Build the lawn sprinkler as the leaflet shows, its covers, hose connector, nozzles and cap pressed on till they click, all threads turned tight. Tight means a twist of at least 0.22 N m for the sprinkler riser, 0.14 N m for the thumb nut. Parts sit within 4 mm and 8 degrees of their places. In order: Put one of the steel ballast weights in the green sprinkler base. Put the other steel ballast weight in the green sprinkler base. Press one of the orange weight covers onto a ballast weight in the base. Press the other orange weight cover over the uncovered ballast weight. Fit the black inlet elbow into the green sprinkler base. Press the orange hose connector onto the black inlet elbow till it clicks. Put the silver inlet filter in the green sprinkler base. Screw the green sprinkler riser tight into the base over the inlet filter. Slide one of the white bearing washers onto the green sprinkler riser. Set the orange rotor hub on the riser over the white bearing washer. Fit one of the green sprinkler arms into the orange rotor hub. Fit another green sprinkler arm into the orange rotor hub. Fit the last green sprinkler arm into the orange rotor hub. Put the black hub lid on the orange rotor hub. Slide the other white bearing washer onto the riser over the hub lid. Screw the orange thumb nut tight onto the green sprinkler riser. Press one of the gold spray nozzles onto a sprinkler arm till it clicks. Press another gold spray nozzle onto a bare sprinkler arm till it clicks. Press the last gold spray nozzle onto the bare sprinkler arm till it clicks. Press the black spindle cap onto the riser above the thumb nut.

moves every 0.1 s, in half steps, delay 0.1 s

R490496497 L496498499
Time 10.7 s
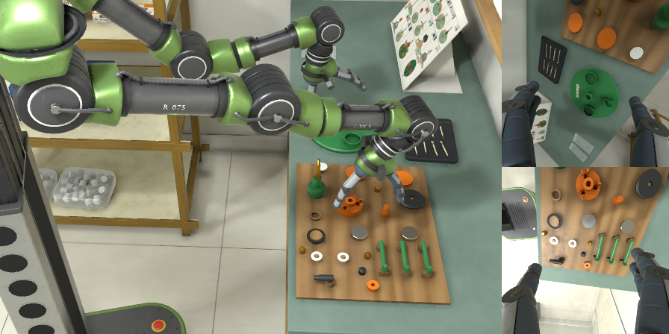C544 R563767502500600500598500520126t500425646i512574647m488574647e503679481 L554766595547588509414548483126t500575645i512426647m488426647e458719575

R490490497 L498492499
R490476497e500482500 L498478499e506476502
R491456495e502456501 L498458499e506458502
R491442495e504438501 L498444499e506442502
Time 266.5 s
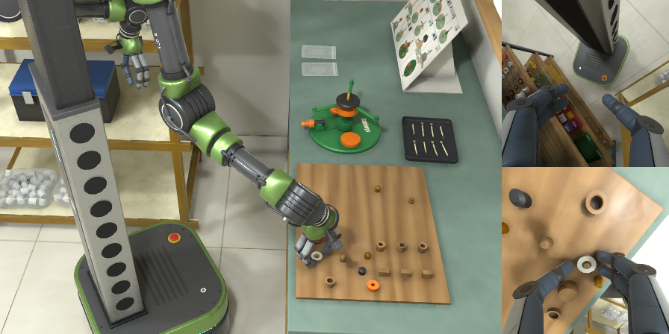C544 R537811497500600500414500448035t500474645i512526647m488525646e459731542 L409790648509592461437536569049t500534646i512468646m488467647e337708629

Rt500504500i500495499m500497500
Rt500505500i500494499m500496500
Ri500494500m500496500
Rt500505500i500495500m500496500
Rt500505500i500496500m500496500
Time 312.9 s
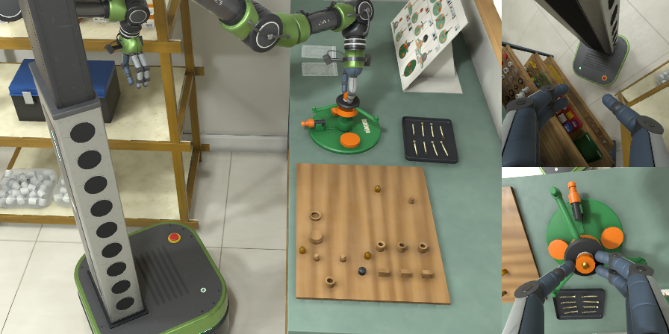C544 R568783621499600501494499600029t500476645i512523647m488523647e500708590 L409790649509592461437536569049t500534646i512468646m488467647e337708629

R499498498499362498500t500499501m500501500
R499498498501362498500
R499498498500362500500
R499498498501364498500
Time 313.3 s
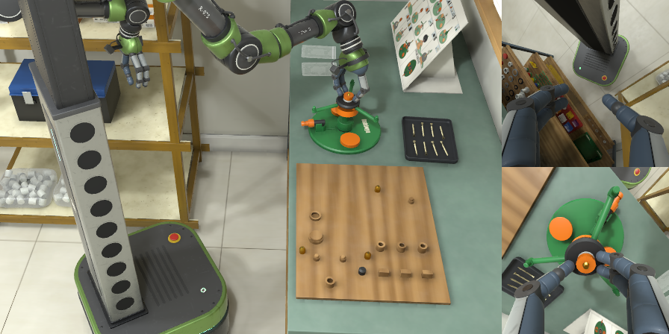C544 R568783622499600500425499566032t500475646i512524647m488524647e487718583 L409790649509592461437536569049t500534646i512468646m488467647e337708629

R499498498501376498500
R500498500501394496500t500505500i500496500m500496500
R501498498501430498500t500506500i500495500m500495500
R501498498501462498500t500506500i500495500m500495500
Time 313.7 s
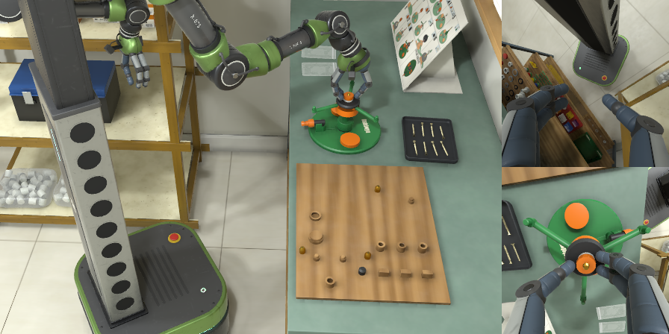C544 R568783622499600500400499504028t500477646i512522647m488522647e479724575 L409790649509592461437536569049t500534646i512468646m488467647e337708629

R499500498t500506500i500495500m500495500
Rt500503500i500495500m500499500
Rt500500499i500495500
Rt500505498i500498499m500497499
Rt500509497i500496498m500493498
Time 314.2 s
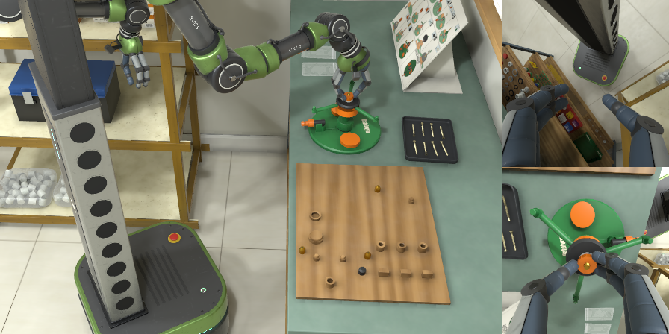C544 R568783621500600500400500493020t500481646i512517647m488520647e478725573 L409790649509592461437536569049t500534646i512468646m488467647e337708629

R498500499500504500500t500510497i500495498
R498500499500526500500
R497498497500554500500m500493498
R497498497500590500500
R497500497500616500500t500509497i500494498
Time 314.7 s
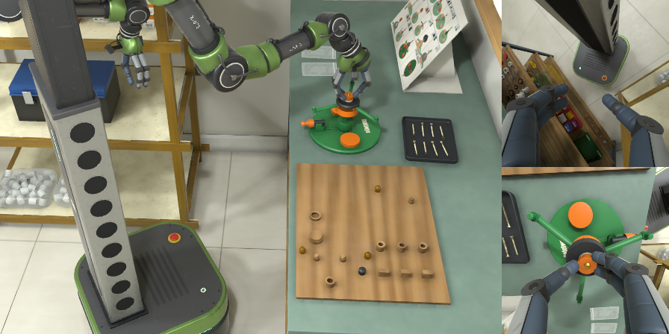C544 R568783621500600500400500505018t500483646i512517647m488519647e479725574 L409790649509592461437536569049t500534646i512468646m488467647e337708629

R498498499498632499500t500510497m500492498
R498498499498638499500t500511496i500493497m500492497
R498498499498638499500m500491497
R498498499498638499500
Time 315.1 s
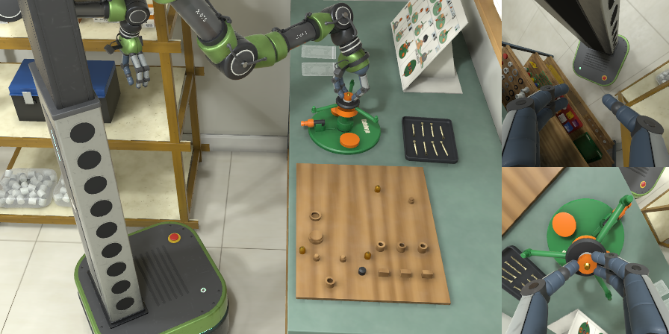C544 R568783621499600501426499567018t500483645i512517646m488518647e486720582 L409790649509592461437536569049t500534646i512468646m488467647e337708629

R498498499498638499500t500511496
R498498499498640499500
R498498499499640502500
R499498498499638502500
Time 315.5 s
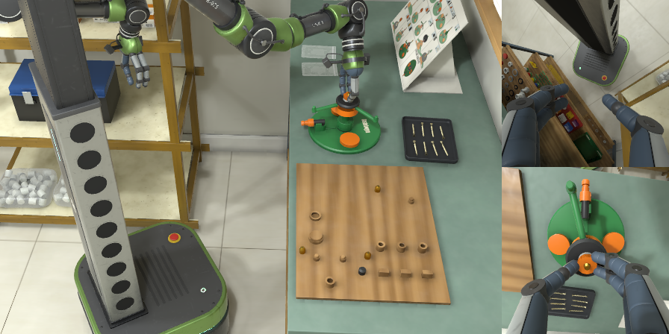C544 R568783621501600500495500600017t500483645i512517646m488518646e498709589 L409790649509592461437536569049t500534646i512468646m488467647e337708629

R497498497499626502500
R497498497499608502500
R497498497499574502500
hold
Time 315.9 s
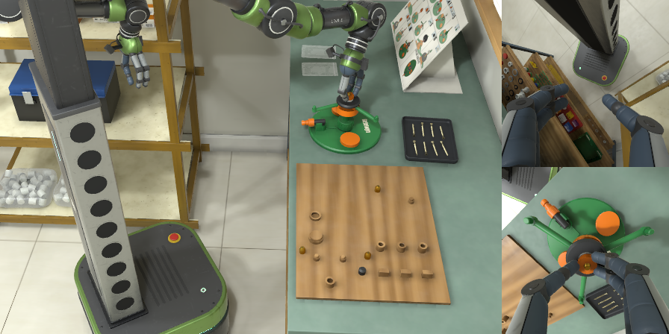C544 R567783621501600499562500578017t500483645i512517646m488518646e509698592 L409790649509592461437536569049t500534646i512468646m488467647e337708629

hold
hold
hold
R499498498502498501500t500508497i500494498m500493498
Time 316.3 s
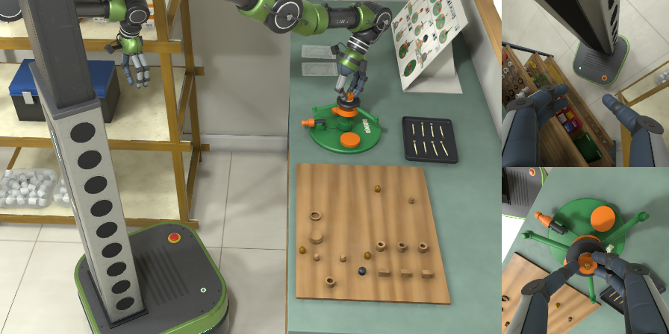C544 R567783621500600499575501566017t500483645i512517646m488518646e512695592 L409790649509592461437536569049t500534646i512468646m488467647e337708629

R499498498502492501500t500503499i500498499m500498499
R499498498502472501500t500499500i500501500m500501500
R499498498500444500500t500498500i500502500m500502500
R499498498500412500500t500497500i500503500m500503500
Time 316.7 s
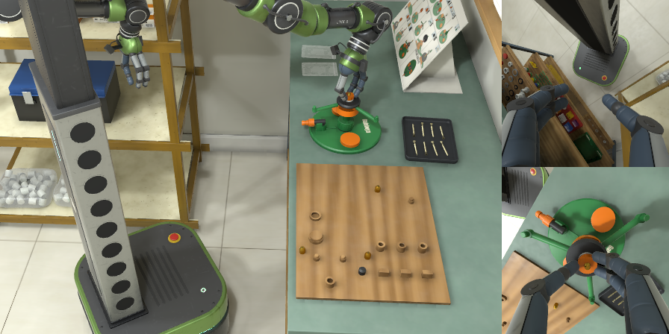C544 R567783621500600500572500570019t500482645i512519646m488519646e511696592 L409790649509592461437536569049t500534646i512468646m488467647e337708629

R499498498500386500500t500496500i500504500m500504500
R498498499500370500500t500494500i500505500m500504500
R499498498500364500500i500502500m500502500
R497498497500362500500i500501500
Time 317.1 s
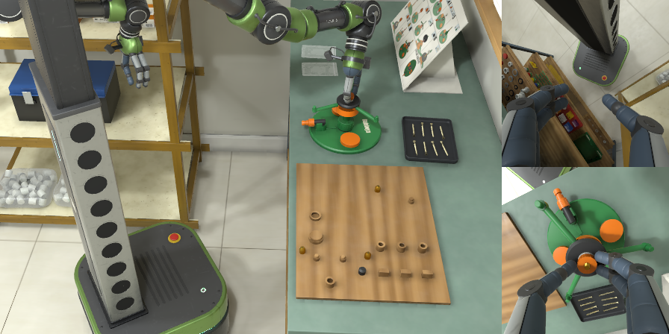C544 R568783621500600501523499597028t500478646i512523646m488523647e503704591 L409790649509592461437536569049t500534646i512468646m488467647e337708629

R497498497499362498500
R497498497499362498500
R499498498499362498500
R499498498500362500500
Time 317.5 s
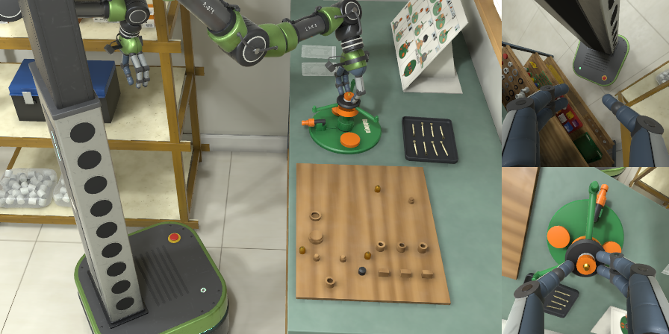C544 R568783621499600500448499585032t500475646i512524646m488524647e490716585 L409790649509592461437536569049t500534646i512468646m488467647e337708629

R501500498500364500500
R501498498501376498500
R501498498501394496500t500504500i500496500m500496500
R501498498501428496500t500505500m500495500
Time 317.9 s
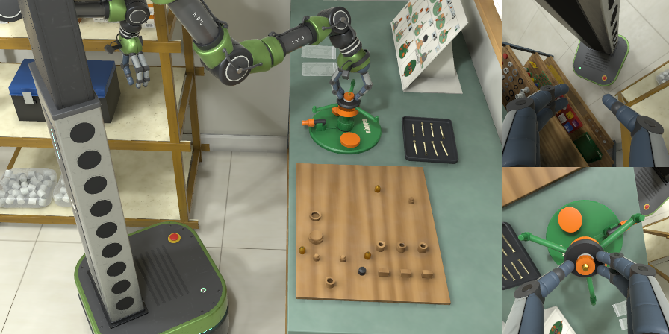C544 R568783621499600500403499525032t500475646i512524646m488524647e481723577 L409790649509592461437536569049t500534646i512468646m488467647e337708629

Rt500505500i500496500m500495500
Rt500505500i500496500m500495500
Rt500505500i500496500m500495500
Rt500500499i500496500m500499500
